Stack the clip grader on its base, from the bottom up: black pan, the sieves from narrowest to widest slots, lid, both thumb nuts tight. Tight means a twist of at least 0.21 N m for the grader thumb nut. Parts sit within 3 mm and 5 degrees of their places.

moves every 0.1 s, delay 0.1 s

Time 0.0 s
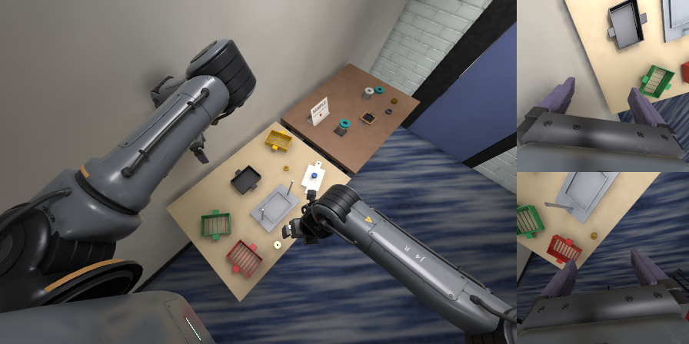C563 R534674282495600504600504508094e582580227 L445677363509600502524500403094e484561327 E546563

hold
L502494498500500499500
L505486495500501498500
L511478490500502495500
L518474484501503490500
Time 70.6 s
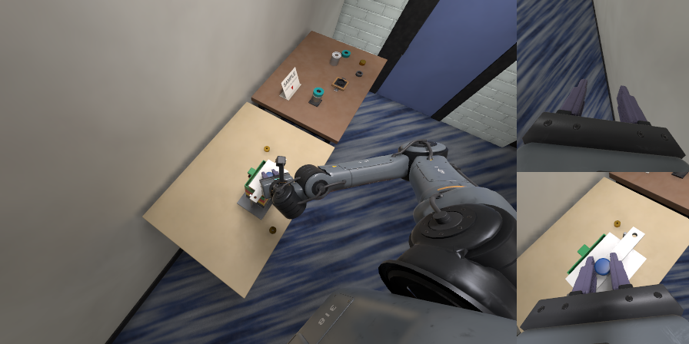C565 R510668324481571568596500527027e605619310 L330656136449576460438500579054e404570221 E459565

R494502504
R490504508
R489504508
R492503506500499500500
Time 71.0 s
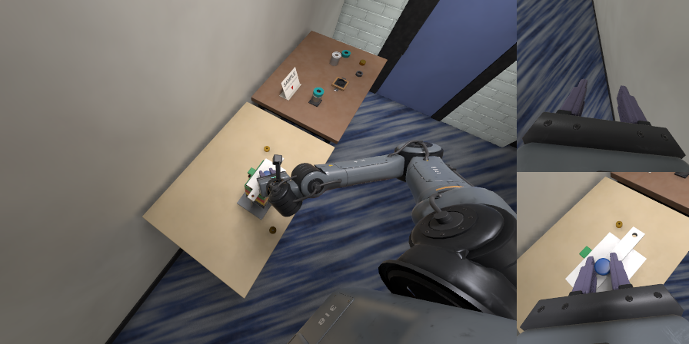C565 R507670325481571567596500527027e603620310 L330655136449576460438500579054e404570221 E459565

R496503503
R499503501
R500505500
R500507500
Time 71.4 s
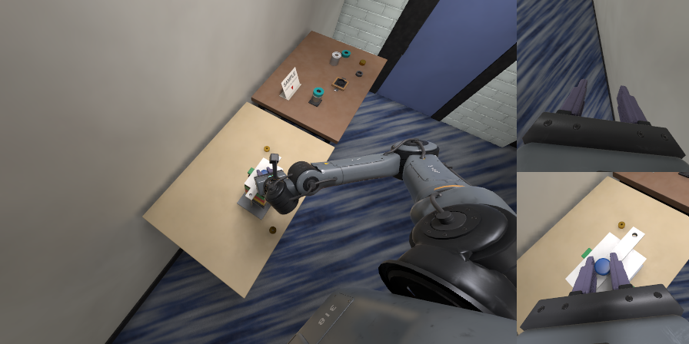C565 R505671327480571567596500528027e601620311 L330655136449576460438500579054e404570221 E459565

R500507500
R500507500
R500506500
R501505501
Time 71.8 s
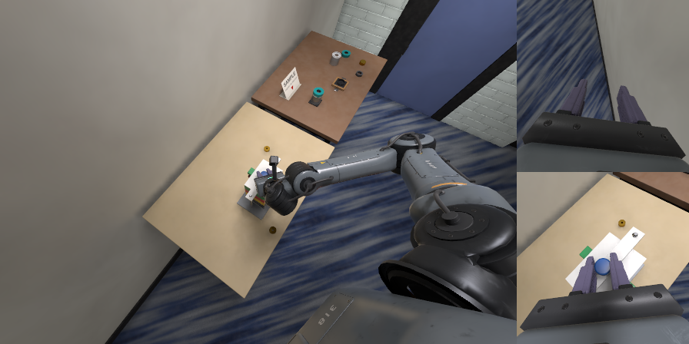C565 R505674327480571567596500528027e598618314 L330655136449576460438500579054e404570221 E459565

hold
hold
hold
R500500500
hold
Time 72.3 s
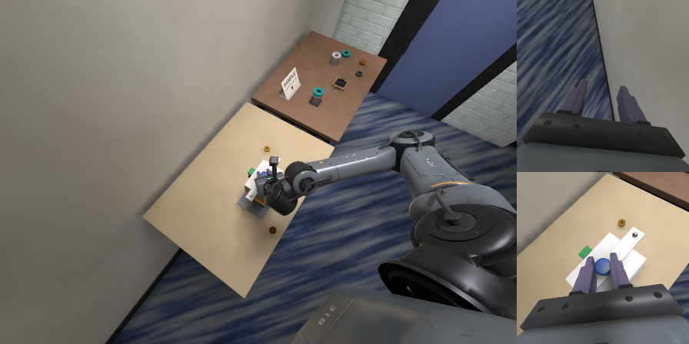C565 R505675327480571567596500528027e598616316 L330656136449576460438500579054e404570221 E459565

hold
hold
R500500500500500500528
hold
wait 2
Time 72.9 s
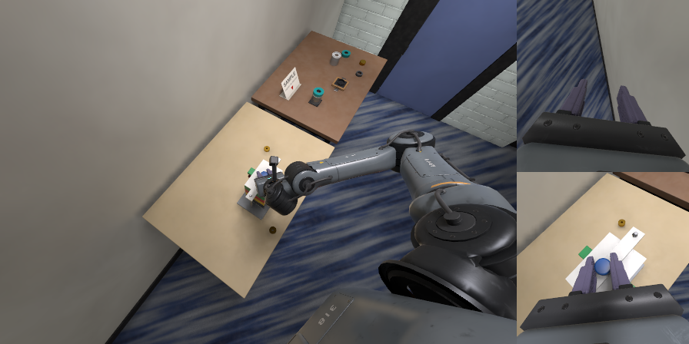C565 R505675327480571567596500528033e598617315 L330655136449576460438500579054e404570221 E459565

hold
hold
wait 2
R499491500499500500500
R498483502498500500500
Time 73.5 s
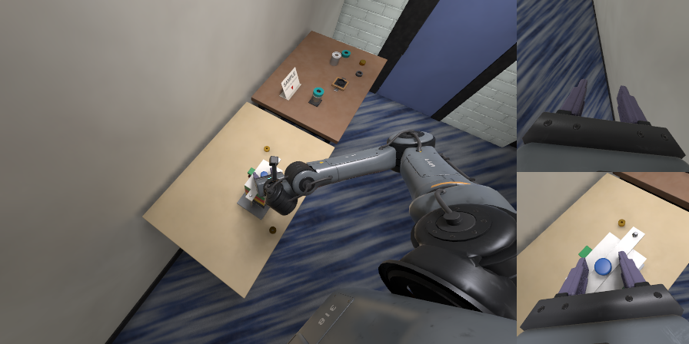C565 R505675327480571567596500528055e598617315 L330655136449576460438500579054e404570221 E459565

R497485508496500499500
R495488516495500498500
R496491519494500498500e491546443
R497493522493500498500e475544443
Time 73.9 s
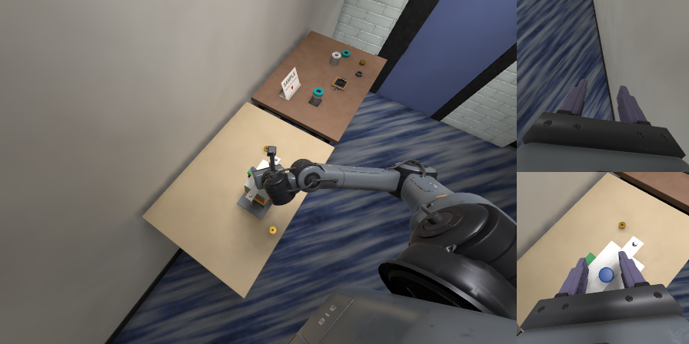C565 R504669331482576563596500528055e602633297 L330656136449576460438500579054e403570221 E459565

R498500528492500497500e457540446
R498507532490500497500
R499514535489500496500
R500522537487500496500
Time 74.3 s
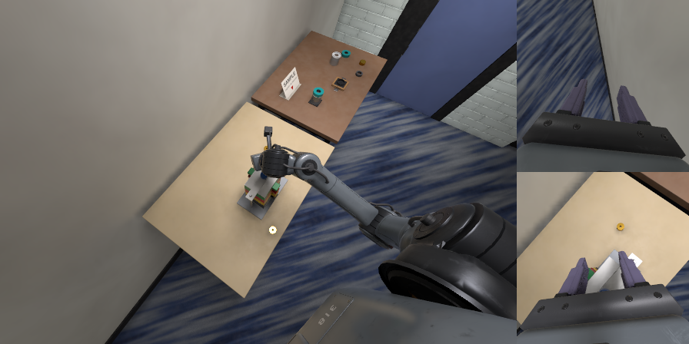C565 R504669341484583554596500528055e584651271 L330656136449576460438500579054e403570221 E459565

R502527537486500496500
R502529534486499496500
R504530534486499495500
R505530534486500495500
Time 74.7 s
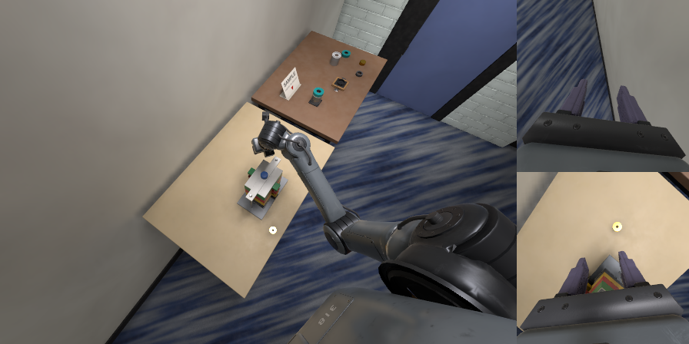C565 R505682358490594532596500528055e560652272 L330656136449576460438500579054e404570221 E459565

R507529534487500496500
R508529533487500496500
R508529529488500496500
R507528524490500497500
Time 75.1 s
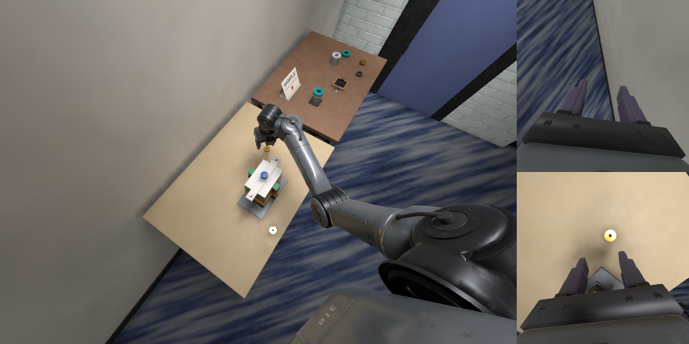C565 R508694370496599513596500529055e552645290 L330656136449576460438500579054e404570221 E459565

R505524515494500498500
R502519508
R500512503
hold
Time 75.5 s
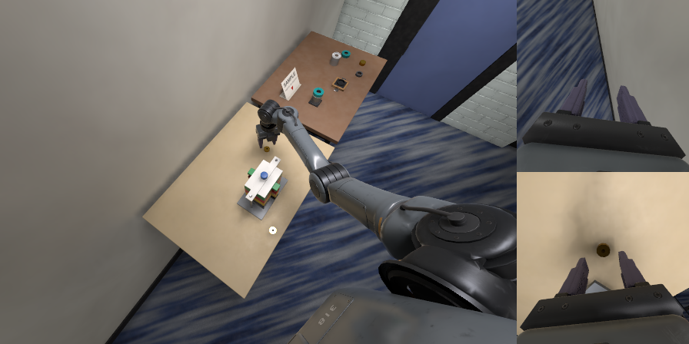C565 R511707379500600499596500529055e551636303 L330656136449576460438500579054e403570221 E459565

R500500502
hold
hold
R500505500
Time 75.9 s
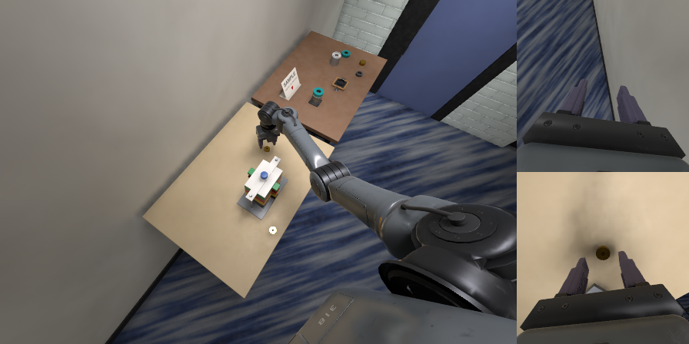C565 R511709380500600500596500529055e551636303 L330656136449576460438500579054e404570221 E459565

R500513499e499500500
R501519499e499499502
R500523499e498496506
R500519501e498495506
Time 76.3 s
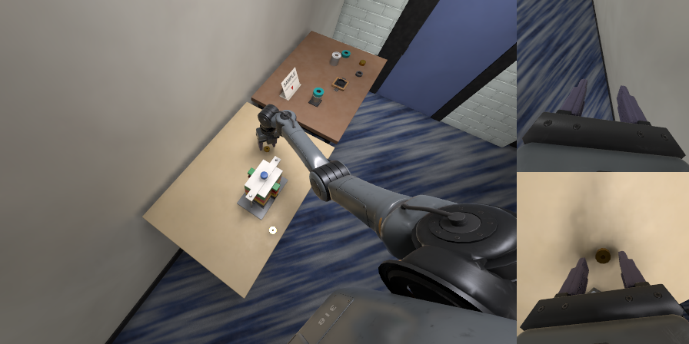C565 R511714379500600500596500529055e551635304 L330656136449576460438500579054e403570221 E459565

R500512501
R500506500
hold
hold
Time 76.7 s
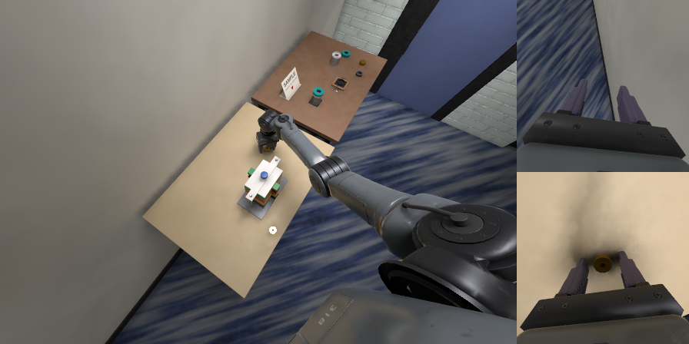C565 R511720379500600500596500529055e550634306 L330656136449576460438500579054e404570221 E459565

R500500500500500500460
R500501500500500500460
R500500500500500500460
hold
hold
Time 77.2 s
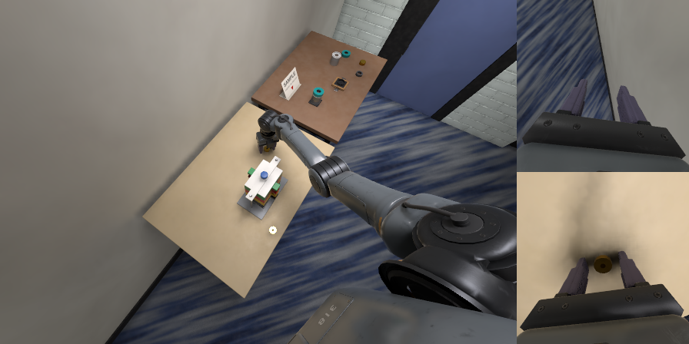C565 R511720380500600500596500529053e550634306 L330656136449576460438500579054e404570221 E459565

R500500500500500500460
R500500500500500500468
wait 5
L500499500
R500496500e500496500 L500496500e500496500
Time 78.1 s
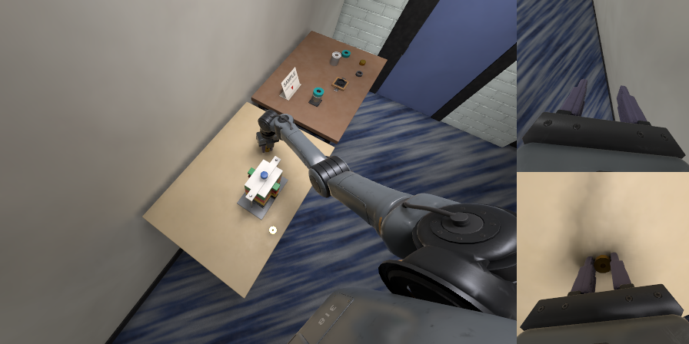C565 R511720379500600500596500529029e550634306 L330656136449576460438500579054e404570221 E459565

R500490500e500489500 L500490500e500490500
R500484500e500483501 L500484500e500484500
R500478500e500481500 L500479500e500479500
R500473500e501481498 L500474500e500476501
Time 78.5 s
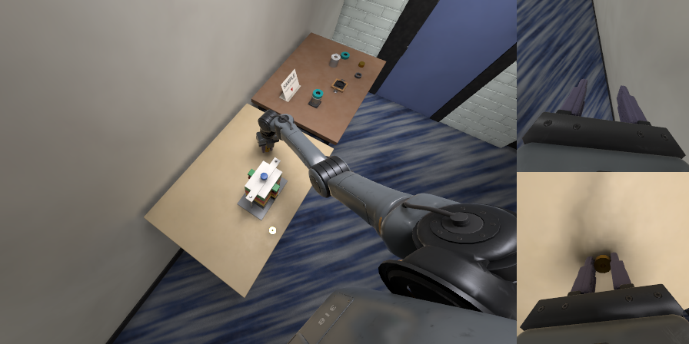C565 R513716379500600500596500529029e553630305 L333652134449576459438500578054e406567220 E459565

R500475500e500480499 L500475500e500476501
R500478500e500479500 L500477501e500478500
R500479500e499479500 L500479500e500479500
R500479500e499479501 L499480500e500479500
